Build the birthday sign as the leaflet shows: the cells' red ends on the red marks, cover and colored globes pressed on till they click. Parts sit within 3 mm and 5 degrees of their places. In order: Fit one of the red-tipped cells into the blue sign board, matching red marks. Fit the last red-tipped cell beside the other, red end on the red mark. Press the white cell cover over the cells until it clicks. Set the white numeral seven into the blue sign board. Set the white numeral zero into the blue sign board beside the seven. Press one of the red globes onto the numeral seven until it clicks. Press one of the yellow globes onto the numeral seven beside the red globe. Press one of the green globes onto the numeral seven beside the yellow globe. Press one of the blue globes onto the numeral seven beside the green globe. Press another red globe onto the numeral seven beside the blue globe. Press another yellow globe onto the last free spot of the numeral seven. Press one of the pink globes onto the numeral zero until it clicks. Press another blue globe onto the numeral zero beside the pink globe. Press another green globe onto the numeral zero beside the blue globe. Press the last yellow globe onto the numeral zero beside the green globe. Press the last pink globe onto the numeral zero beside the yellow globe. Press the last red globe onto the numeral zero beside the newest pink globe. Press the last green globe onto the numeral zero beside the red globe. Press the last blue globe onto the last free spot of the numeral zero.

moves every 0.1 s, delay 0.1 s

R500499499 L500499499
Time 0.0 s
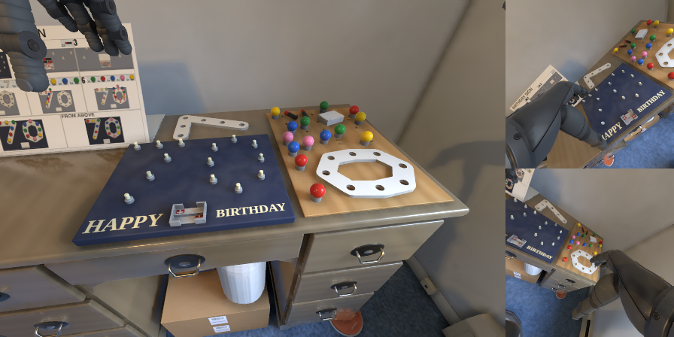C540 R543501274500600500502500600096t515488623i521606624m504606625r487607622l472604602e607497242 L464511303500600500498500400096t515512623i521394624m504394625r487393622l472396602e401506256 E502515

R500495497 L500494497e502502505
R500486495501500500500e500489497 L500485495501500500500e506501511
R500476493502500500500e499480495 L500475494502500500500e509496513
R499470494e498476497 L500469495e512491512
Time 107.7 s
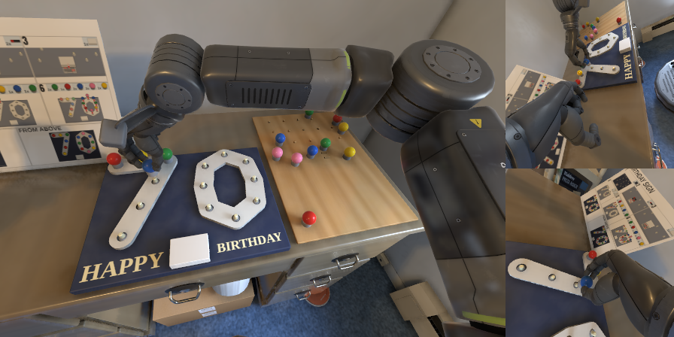C549 R456582321501600500406500535020t515529624i523564625m506564625r490543556l478542551e558530311 L401565278500600500427500431032t516485608i516421609m506456574r490460566l479461559e372550196 E485533

R501503499
hold
Ri499495499
hold
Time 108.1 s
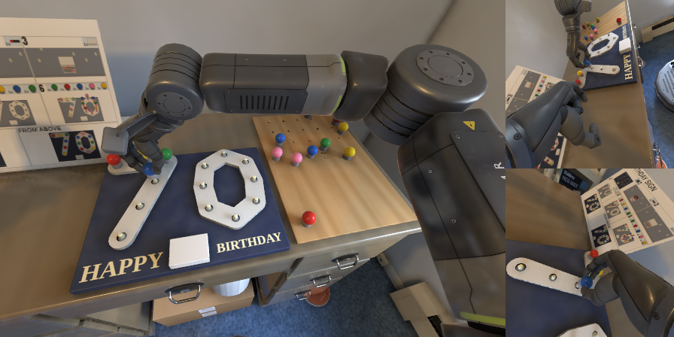C549 R456584320500600500406500535020t515529624i524563625m506564625r490543556l478542551e558531311 L401565278500600500427500431032t516485608i516421609m506456574r490460566l479461559e372550196 E485533

hold
hold
R501501499
R501503498e499500500
R501504498e499500500
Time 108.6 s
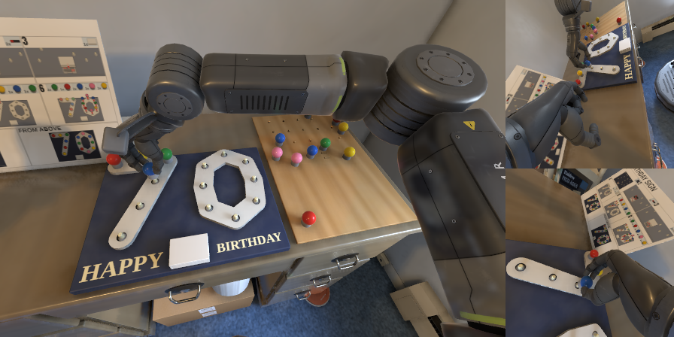C549 R456584320500600500406500535020t515529624i524564625m506564625r490543556l478542551e558531311 L401565278500600500427500431032t516485608i516421609m506456574r490460566l479461559e371550196 E485533

R501504499e499500500
R502506499
R502508499
R501510499
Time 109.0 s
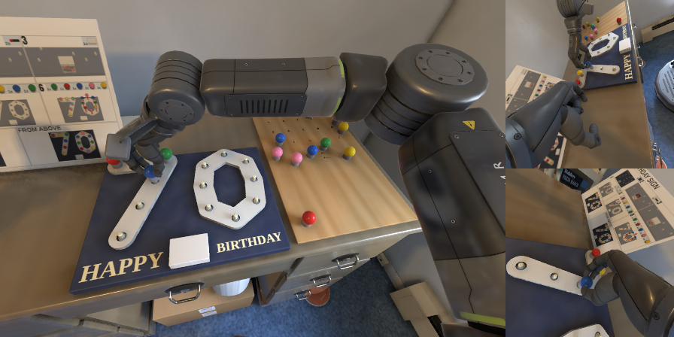C549 R456586320500600500406500535020t515529624i524564625m506564625r490543556l478542551e558531311 L401565278500600500427500431032t516485608i516421609m506456574r490460566l479461559e372550196 E485533

R501510499
R501510499t502514497i499495498
R501512499t502516496i499494498m500493498
R501507500t502517495
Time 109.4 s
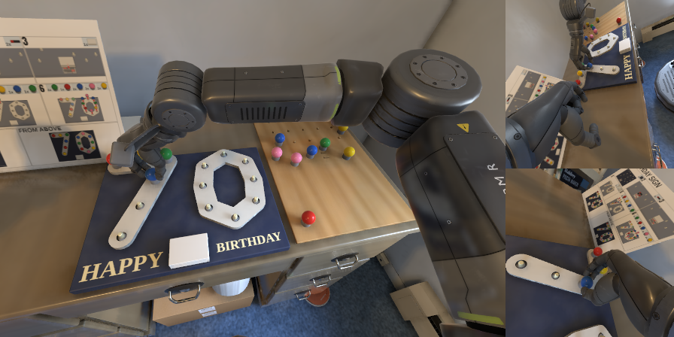C548 R455588320499600501406499535020t514528624i524563625m506564625r490543556l478542551e557533312 L401565278500600500427500431032t516485608i516421609m506456574r490460566l479461559e371550196 E485533

R502502500t502519495m500492498
R501499499i499493498
R501496499
hold
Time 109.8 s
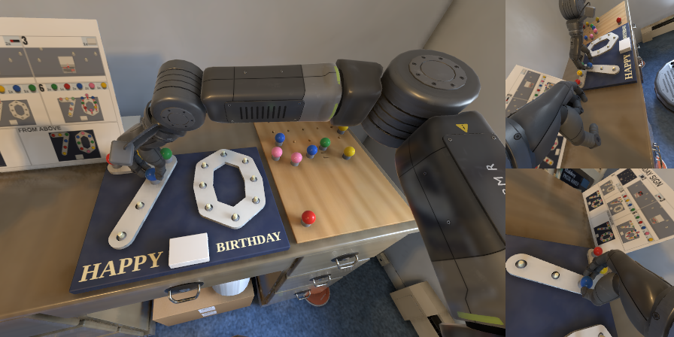C549 R456588320500600500406500535020t515528624i524563625m506564625r490543556l478542551e557533311 L401565279500600500427500431032t516485608i516421609m506456574r490460566l479461559e371550196 E485533

hold
R501497499t501513497i499496499m499494498
Rm499493497
Rt501514496i499495499
Rt501507498i500497499m500496498
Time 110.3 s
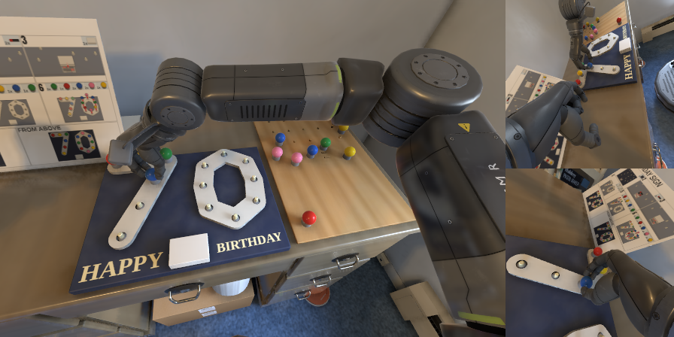C549 R456588320500600500406500535020t515528625i524563625m506564625r490543556l478542551e558533311 L401565278500600500427500431032t516485608i516421609m506456574r490460566l479461559e372550195 E485533

Rt501500500i501500500m501500500
Rt500499500i500501500m501501500
Rt500499500i500502500m500502500
R503494499t500498500i500503500m500503500
R505486499500499500500t500497500i500503500m500503500
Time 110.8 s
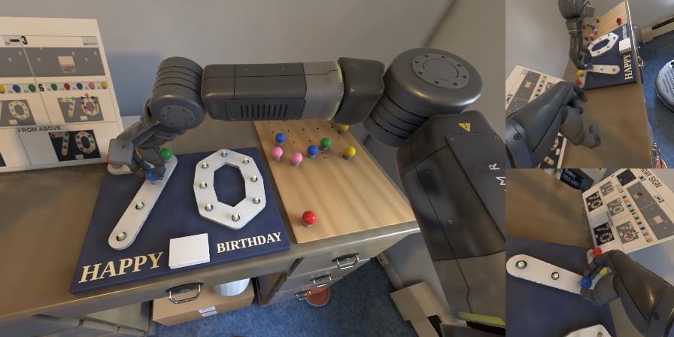C549 R456587320500600500406500535024t515526625i524565625m506566625r490543556l478542551e558532311 L401565278500600500427500431032t516485608i516421609m506456574r490460566l479461559e372550196 E485533

R515481496500497500500t500494500i500507500m500507500r500499504l500499503
R532481492500494500500e529492497
R548486489500491500500r500497504l501498506e546498496
R560492487500488500500r500499505l500499504e557505493
